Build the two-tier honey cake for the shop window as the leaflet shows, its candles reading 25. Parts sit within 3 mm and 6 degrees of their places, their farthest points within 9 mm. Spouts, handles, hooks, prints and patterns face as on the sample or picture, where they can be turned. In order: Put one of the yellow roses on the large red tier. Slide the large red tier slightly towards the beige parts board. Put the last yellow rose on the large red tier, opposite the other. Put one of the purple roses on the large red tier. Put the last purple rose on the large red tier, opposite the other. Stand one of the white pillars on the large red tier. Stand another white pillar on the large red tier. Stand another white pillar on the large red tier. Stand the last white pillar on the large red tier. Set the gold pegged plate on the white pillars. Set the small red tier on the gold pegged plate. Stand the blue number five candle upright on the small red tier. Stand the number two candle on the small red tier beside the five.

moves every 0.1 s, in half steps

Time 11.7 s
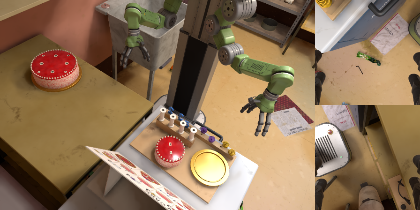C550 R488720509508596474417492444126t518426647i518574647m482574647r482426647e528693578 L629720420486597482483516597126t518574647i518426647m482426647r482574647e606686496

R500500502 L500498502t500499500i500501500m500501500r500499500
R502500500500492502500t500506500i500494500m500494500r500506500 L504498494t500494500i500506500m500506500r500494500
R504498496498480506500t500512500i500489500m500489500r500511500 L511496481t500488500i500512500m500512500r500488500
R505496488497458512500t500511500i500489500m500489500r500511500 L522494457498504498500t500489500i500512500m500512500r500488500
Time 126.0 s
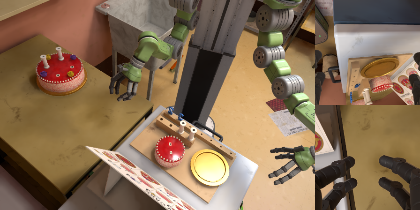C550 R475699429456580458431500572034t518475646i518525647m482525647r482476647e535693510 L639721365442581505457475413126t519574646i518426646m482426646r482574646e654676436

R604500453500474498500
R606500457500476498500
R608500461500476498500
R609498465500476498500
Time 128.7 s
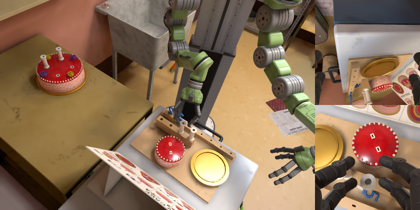C550 R546710407483581444404500528034t518475646i518525647m482525647r482476647e543696509 L640721365442581505457475413126t519574646i518426646m482426646r482574646e654676436

R498532502t500502500i500496500m500496500r500503500
R498530502t500505500i500494500m500494500r500505500
R498524504r500505500
R498514504t500505500i500494500m500494500r500505500
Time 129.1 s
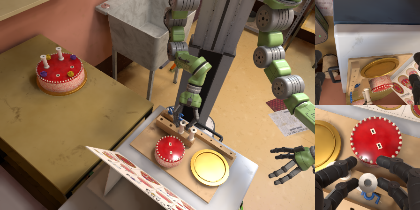C550 R546716407483581444404500528025t518479646i518520647m482520647r482479647e542698510 L640721365442581505457475413126t519574646i518426646m482426646r482574646e654676436

Rt500505500i500494500m500494500r500505500
Rt500505500i500494500m500494500r500505500
Rt500505500i500494500m500494500r500505500
Rt500505500i500494499m500499499r500500499
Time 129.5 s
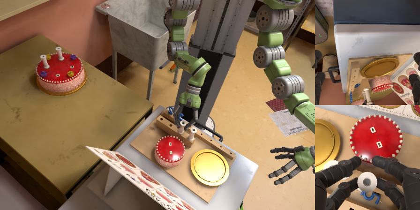C550 R546717407483581444404500528013t518485646i518514647m482516648r482483647e542699511 L640721365442581505457475413126t519574646i518426646m482426646r482574646e654676436

Rt500505500i500494499r500500499
Rt500505500i500494500
R498496502t500505500
R500484502t500505500i500496500
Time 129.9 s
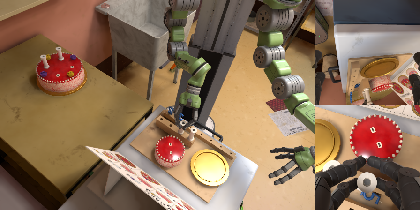C550 R546717407483581444404500528000t518491646i518507647m482516647r482482647e542699511 L640721365442581505457475413126t519574646i518426646m482426646r482574646e654676436

R500470502t500505500i500497500
R498452502t500502499i500495498m500495499r500505499
R498442502t500502498i500494497m500494498r500506498
R498446502
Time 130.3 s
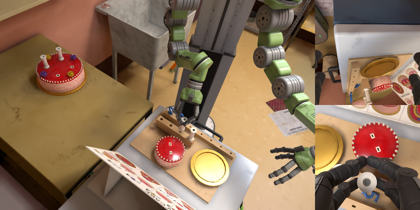C550 R546708407483581444404500528000t518493647i518506647m482515647r482483647e543696508 L640721365442581505457475413126t519574646i518426646m482426646r482574646e654676436

R500460502
R498478504t500502499
R498490504
hold
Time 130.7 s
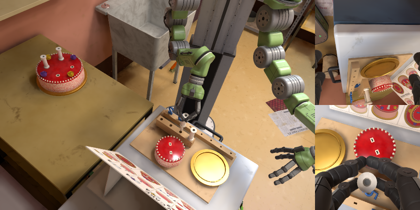C550 R546703407483581444404500528000t518492646i518505646m482515647r482483646e543694506 L640721365442581505457475413126t519574646i518426646m482426646r482574646e654676436

hold
hold
hold
hold
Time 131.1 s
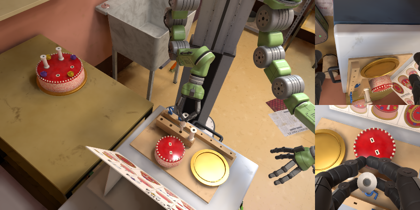C550 R546703407483581444404500528000t518492646i518505646m482515647r482483646e543693506 L640721365442581505457475413126t519574646i518426646m482426646r482574646e654676436

R486494505498502500500
R470486507498506500500
R447476514500510500500
R427468519500514500500
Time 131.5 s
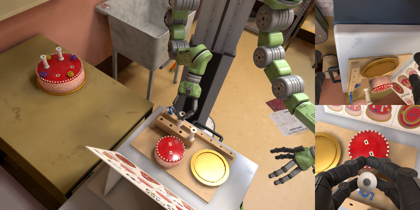C550 R541701408481581444405500532000t518492646i518505646m482515647r482483646e542693507 L640721365442581505457475413126t519574646i518426646m482426646r482574646e654676436

R409468524500518500500
R397474527500520500500
R389482531500522500500
R389488533500522500500
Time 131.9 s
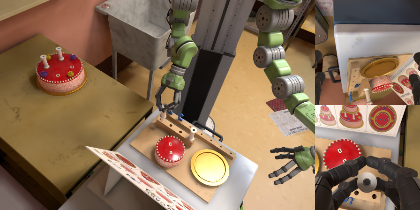C550 R520695413474581447410501544000t518492646i518505646m482515647r482483646e539691508 L640721365442581505457475413126t519574646i518426646m482426646r482574646e654676436

R389492535500522502500
R392492537500524502500
R392492539500524502500
R392492541500524502500t500502499i500496498
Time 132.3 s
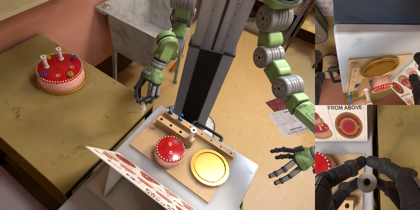C550 R497694420466581452419501558000t518492646i518505646m482515647r482483646e536691508 L640721365442581505457475413126t519574646i518426646m482426646r482574646e654676436

R392492541500522502500
R392492543500522500500
R396492547500522500500
R396492549500524502500
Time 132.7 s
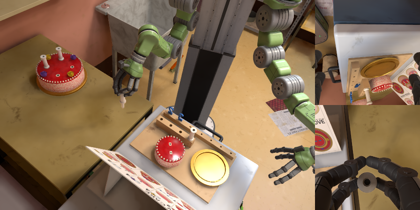C550 R475692428459581458429501570000t518492646i518505646m482515647r482483646e532690506 L640721365442581505457475413126t519574646i518426646m482426646r482574646e654676436

R396492549500524502500
R398494551500524502500
R398492553500524502500
R400492554500522502500
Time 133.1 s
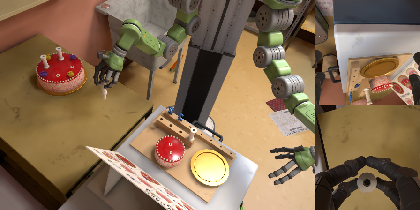C550 R453691438452581465441501581000t518492646i518505646m482515647r482483646e525688504 L639721365442581505457475413126t519574646i518426646m482426646r482574646e654676436

R400492556500522502500i500497498
R400492558500522502500
R403492560500524500500
R403490562500524500500
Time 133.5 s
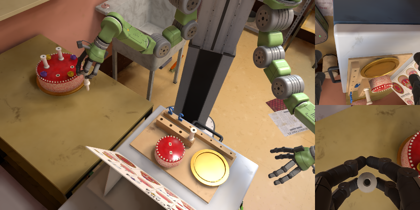C550 R432690450448581473455501589000t518492646i518505646m482515647r482483646e515685503 L639720365442581505457475413126t519574646i518426646m482426646r482574646e654676436

R405492562500522502500
R407492564500522502500
R409492566500522502500
R409492566500522502500
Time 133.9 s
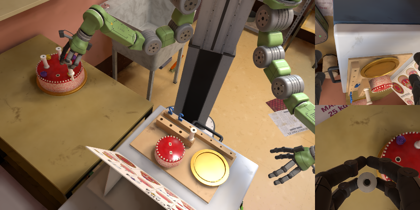C550 R412688463444581482469501595000t518492646i518505646m482515647r482483646e504682503 L639720365442581505457475413126t519574646i518426646m482426646r482574646e654676436

R409496568500522502500
R413500568500522502500i500496499
R427516559500520502500
R442530549500516502500
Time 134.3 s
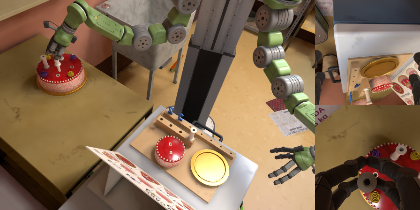C550 R394689477442581490484500599000t518492646i518505646m482515647r482483646e493678505 L639720365442581505457475413126t519574646i518426646m482426646r482574646e654676436

R467538527
R488532511
R500520502
hold
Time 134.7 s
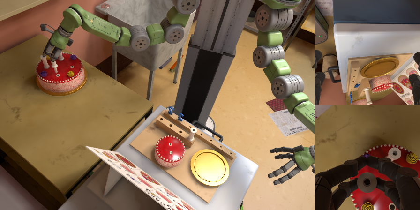C550 R389696481441580492488500599000t518492646i518505646m482515647r482483646e492680506 L639720365442581505457475413126t519574646i518426646m482426646r482574646e654676436

hold
hold
R502498502500502500500
hold
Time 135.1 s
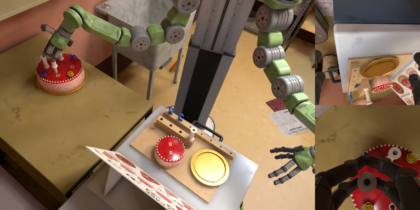C550 R389696481441580493488500599000t518492646i518505646m482515647r482483646e492680506 L639720365442581505457475413126t519574646i518426646m482426646r482574646e654676436

hold
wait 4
R502500502
R504510500
R506518500
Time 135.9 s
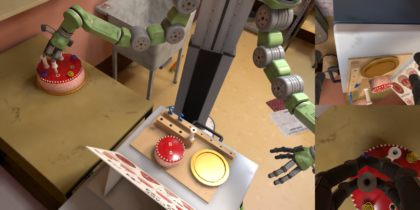C550 R389697480441580493488500599000t518492646i518505646m482515647r482483646e492681506 L639720365442581505457475413126t519574646i518426646m482426646r482574646e654676436

R506522500i500496498
R504522502
R502524502
R500530502
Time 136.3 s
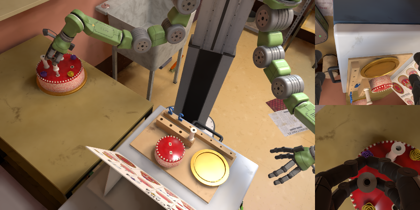C550 R390701480441580493488500599000t518492646i518505646m482515646r482483646e494683506 L639720365442581505457475413126t519574646i518426646m482426646r482574646e654676436

R502540502
R502548502
R500550502r500504499
R500550502t500505498i500492497m500492498r500508498
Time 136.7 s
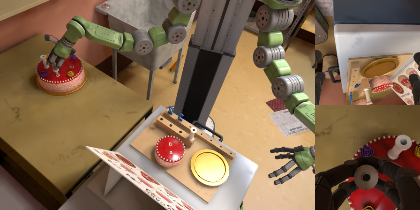C550 R390710480441580493488500599000t518492646i518505646m482514646r482484646e496686506 L639720365442581505457475413126t519574646i518426646m482426646r482574646e654676436

R500550502t500512495i500483491m500482493r500517494
R502548502t500513494i500482490m500482492r500517493
R500556502t500508496i500489494m500488495r500510496
R498558500t500504498i500494497m500493497r500505498
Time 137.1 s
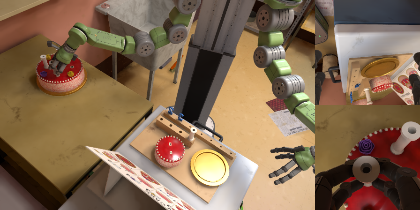C550 R390717480440580493489500599000t519493646i518504646m482514646r482486645e497689507 L640721366442581505458475413126t519574646i518426646m482426646r482574646e654676436

R496556500
R494550500
R494538500i500493497
Rm500492499
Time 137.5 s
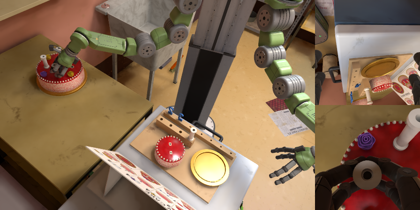C550 R391722480440580493488500599000t519493646i518505646m482516645r482486644e498691507 L640721366441581505458475413126t519574646i518426646m482426646r482574646e654676436

Rr500505500
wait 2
Rr500506499
Rt500502499i500496499m500495500r500503500
R492526500i500497499
R492518500t500502499
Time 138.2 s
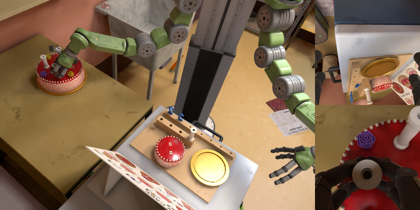C550 R391722480441580493489500599000t519492646i518505646m482516645r482485645e498691507 L640721366442581505458475413126t519574646i518426646m482426646r482574646e654676436

R492510500t500499500i500500499m500496501r500501501
R492502500t500492500i500509500m500502501r500496501
R494500500t500485501i500518501m500507502r500492502
Rt500484501i500519501m500509501r500490502
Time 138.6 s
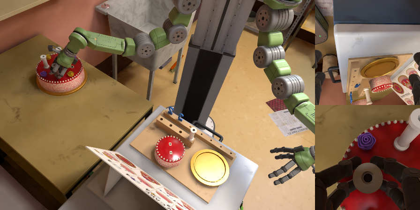C550 R390722480441581493489500599018t519481647i518516647m482519646r482480646e498691507 L639721365442581505457475413126t519574646i518426646m482426646r482574646e654676436

Rt500490500m500509501
Ri500506500m500508501r500494501
R502502504498500500500m500507501r500495501
Rr500495500
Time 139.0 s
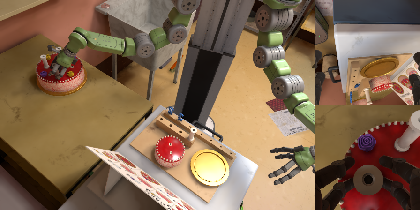C550 R390722480441580493488501599034t519475646i518525647m482526647r482475647e498691507 L639720365442581505457475413126t519574646i518426646m482426646r482574646e654676436

Rm500504500
R500494502r500499500
R500480502m500502500r500502500
R500454502m500499500
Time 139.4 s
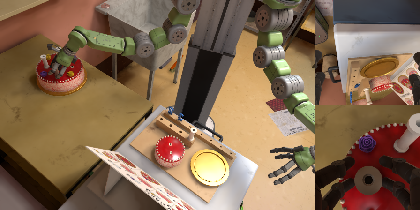C550 R390721480441580492488501599034t519475646i518525647m482528646r482473647e498690507 L639720365442581505457475413126t519574646i518426646m482426646r482574646e654676436

R502428502m500501500r500501500
R510412496500496500500i500499500m500499500r500501500
R523408483500492500500t500504499i500493498m500494499r500507498
R547428466500488500500t500501500i500500499m500497500r500501500
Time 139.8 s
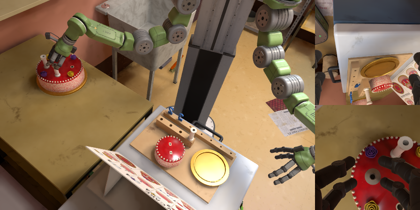C550 R393702478441580490485501599029t519476646i518522646m482526646r482477646e496685506 L639720365442581505457475413126t519574646i518426646m482426646r482574646e654676436

R572462447500482500500t500503500i500496499m500496499r500505499
R587490436500476498500t500499501i500503501m500500501r500498501
R591498434500474498500
R591500436500474498500i500503501
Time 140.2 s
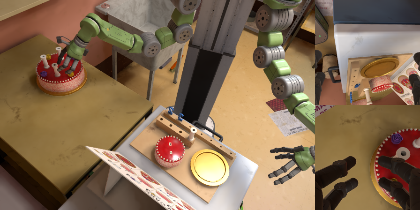C550 R410699464443580481469501595031t519476647i518523647m482525647r482477647e505687505 L639720365442581505457475413126t519574646i518426646m482426646r482574646e654676436

R593502436500474500500t500499500
R593502438500474500500
R595502440500474498500
R595502440500474498500
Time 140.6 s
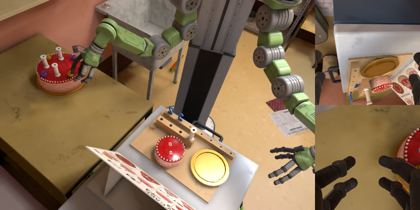C550 R430699451448580471452500588032t519476647i518524647m482525647r482476647e516690505 L639720365442581505457475413126t519574646i518426646m482426646r482574646e654676436

R597502440500474498500
R598500442500474498500e544502508 Le500502498
R598502446500474498500
R598502448500474500500
